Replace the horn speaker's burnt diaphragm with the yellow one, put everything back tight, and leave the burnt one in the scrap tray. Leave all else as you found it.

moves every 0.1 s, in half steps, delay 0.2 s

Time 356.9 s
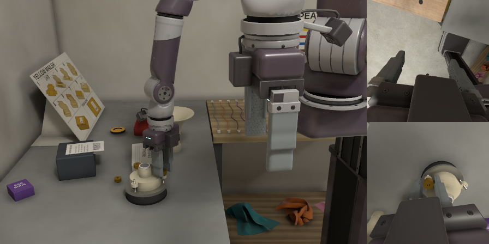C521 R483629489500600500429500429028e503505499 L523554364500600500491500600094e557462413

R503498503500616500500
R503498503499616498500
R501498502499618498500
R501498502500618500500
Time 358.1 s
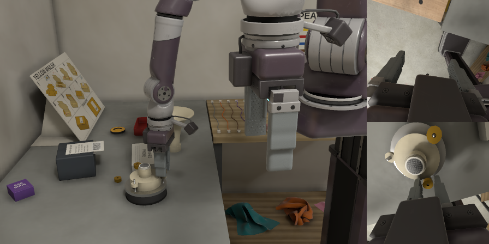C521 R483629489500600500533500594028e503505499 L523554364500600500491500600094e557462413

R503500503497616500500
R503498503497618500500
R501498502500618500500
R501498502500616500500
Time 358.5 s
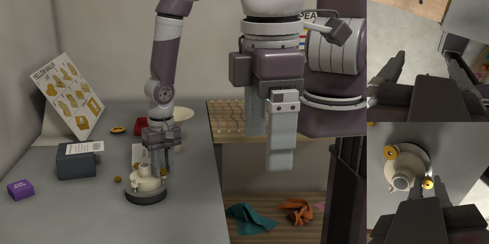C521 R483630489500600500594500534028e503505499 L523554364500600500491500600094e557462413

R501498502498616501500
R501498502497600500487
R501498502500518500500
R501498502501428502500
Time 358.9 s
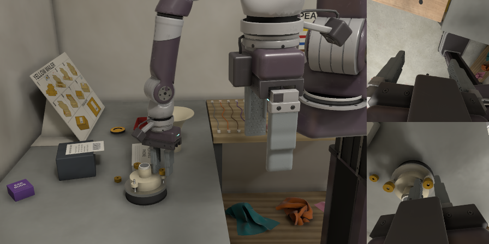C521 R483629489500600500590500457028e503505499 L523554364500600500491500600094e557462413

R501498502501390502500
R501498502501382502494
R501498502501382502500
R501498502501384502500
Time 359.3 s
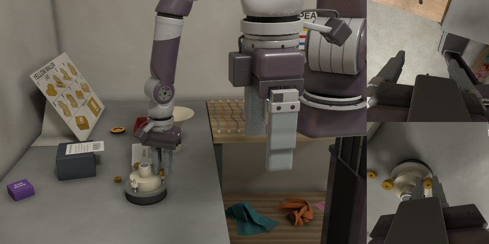C521 R483629489500600500593500463020e503505499 L523554364500600500491500600094e557462413

R501498502501382502500
R503498503501382502500
R503498503501384502500
R503498503501384502500
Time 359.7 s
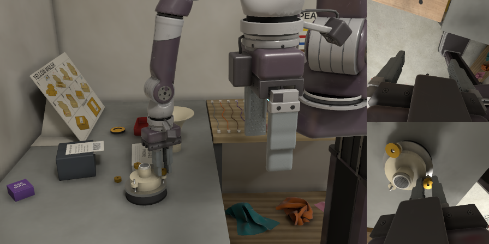C521 R483629489500600500580500560020e503505499 L523554364500600500491500600094e557462413

R503498503501384502500
R503498503501382502500
R503498503503382500500
R503498503503384500500
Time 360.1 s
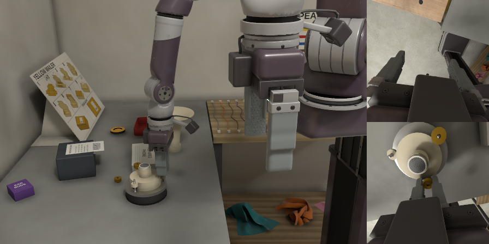C521 R483629489500600500515500599020e503505499 L523554364500600500491500600094e557462413

R503498503501384502500
R503498503501384502500
R503498503501382502500
R503498503501382502500
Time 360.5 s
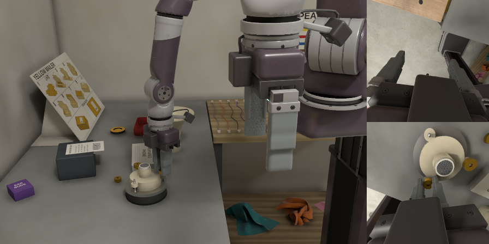C521 R483629488500600499432500574020e503505499 L523554364500600500491500600094e557462413

R503498503503384503500e495498494 Le499502498
R503498503503384503500
R503498503501382502500
R503498503501382502500
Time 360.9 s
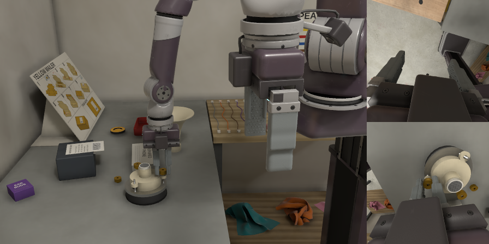C521 R483629488500600499402500482020e502505499 L523554364500600500491500600094e557462413

R503498503501382502500
R503498503501382502500
R503498503501384502500
R501498502501392502500
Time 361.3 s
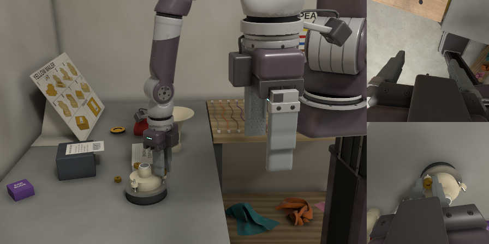C521 R483629488500600500453500412020e502505499 L523554364500600500491500600094e557462413

R501498502500432500500
hold
hold
R501498502500500500500
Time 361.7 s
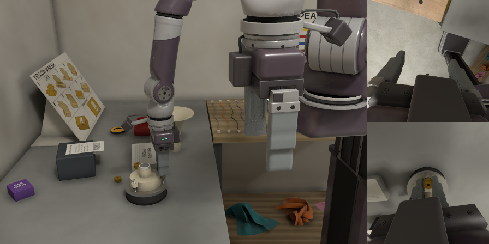C521 R483629489500600500521500402020e502505498 L523554364500600500491500600094e557462413

hold
hold
R501498502500550500510
R501498502498600501508
R503498503498616501500
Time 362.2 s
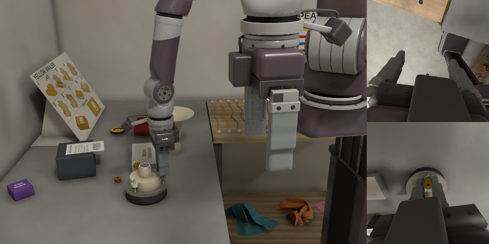C521 R483629489500600500526500403020e502505498 L523554364500600500491500600094e557462413

R503500503499616498500
R501500502499616498500
R501498502499618498500
R501498502499618498500
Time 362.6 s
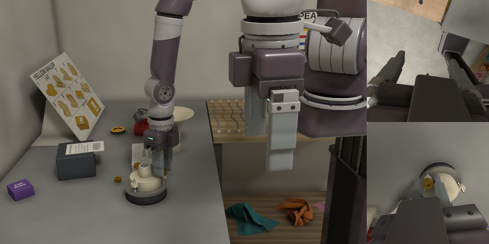C521 R483629489500600500438500422028e502505499 L523554364500600500491500600094e557462413

R503498503499616498500
R503498503500616500500
R501498502500616500500
R501500502499618498500
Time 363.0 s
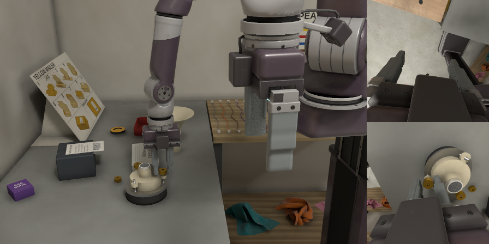C521 R483629489500600500400500500028e502505499 L523554364500600500491500600094e557462413

R501500502497616500500
R501498502497616500500
R503498503499616498500
R503498503499616498500
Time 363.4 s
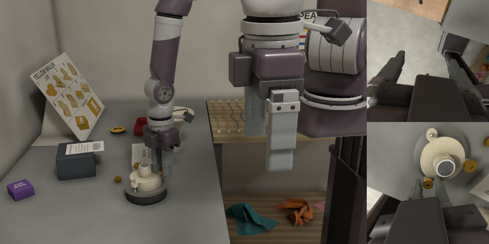C521 R483629489500600500438500578028e502505499 L523554364500600500491500600094e557462413

R503498500500618500500
R501498502500618500500
R501500502497616500500
R501498502497616500500
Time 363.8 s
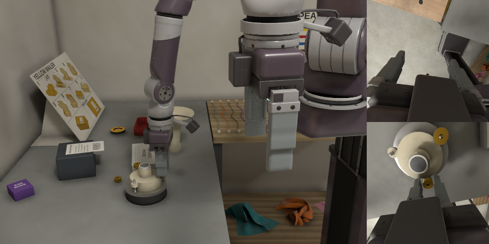C521 R483629489500600500522500597028e502505498 L523554364500600500491500600094e557462413

R501498502499618498500
R501498502499618498500
R501498502498616501500
R503498503498616501500
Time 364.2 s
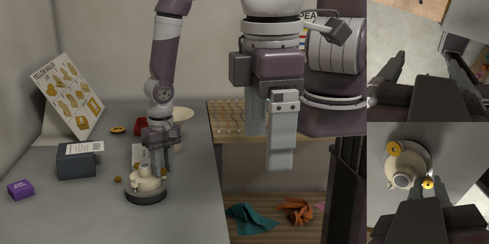C521 R483629489501600500590500543028e502505499 L523554364500600500491500600094e557462413

R503498503499616498500
R501500502499616498500
R501500502500600500487
R501498502500518500500
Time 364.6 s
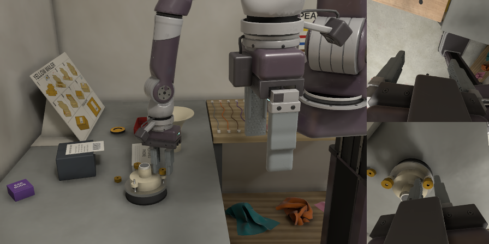C521 R483629489500600500590499457028e502505499 L523554364500600500491500600094e557462413

R501498502501430502500
R501498502501390502500
R501498502500382500500
R501498502500382500494
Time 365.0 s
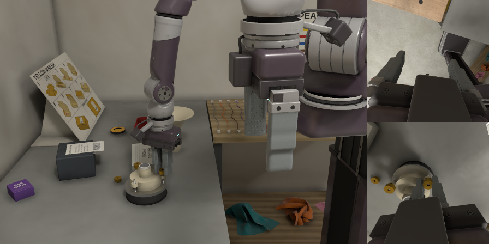C521 R483629489500600500593500463020e502505498 L523554364500600500491500600094e557462413

R501498502501382502500
R503498500501384502500
R503498500501384502500
R503498500500382500500
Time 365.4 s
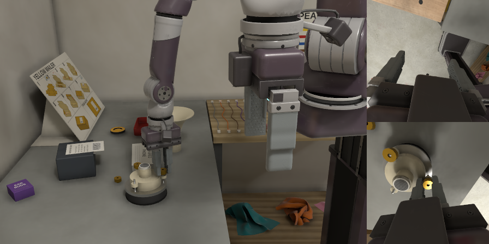C521 R483629489500600500587500550020e502505498 L523554364500600500491500600094e557462413

R504498502500382500500
R504498502501384502500
R504498502501384502500
R504498502500382500500
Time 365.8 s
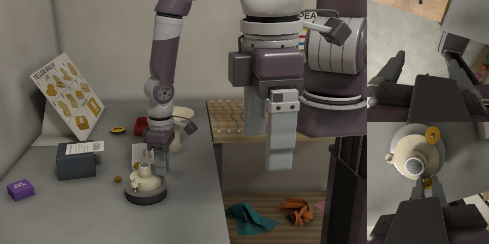C521 R483629489500600500515500599020e502505498 L523554364500600500491500600094e557462413

R503498503502384499500
R503498503501384502500
R503498503501382502500
R503498503501382502500
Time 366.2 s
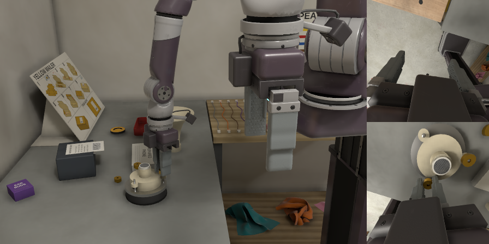C521 R483629488500600500441500581020e502505499 L523554364500600500491500600094e557462413

R503498503501384502500
R503498503503384503500
R503498503503382503500
R503498503501382502500
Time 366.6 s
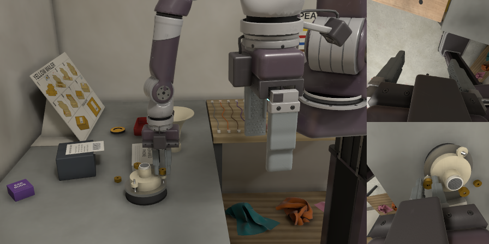C521 R483629488501600499400501504020e502505499 L523554364500600500491500600094e557462413

R503498503501384502500
R503498503501384502500
R501498502501382502500
R501498502501382502500
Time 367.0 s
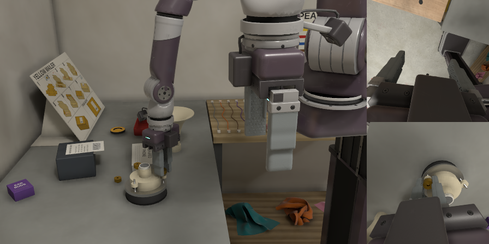C521 R483629488500600500443500418020e503505499 L523554364500600500491500600094e557462413

R501498502501392502500
R501498502500434500500
R501498502498478501500
hold
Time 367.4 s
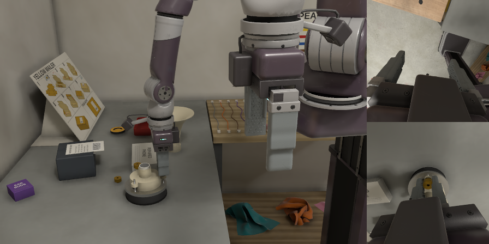C521 R483629489500600500521500402020e503505499 L523554364500600500491500600094e557462413

R501498502500500500500
hold
hold
R501498502500550500510
R501498502500600500508
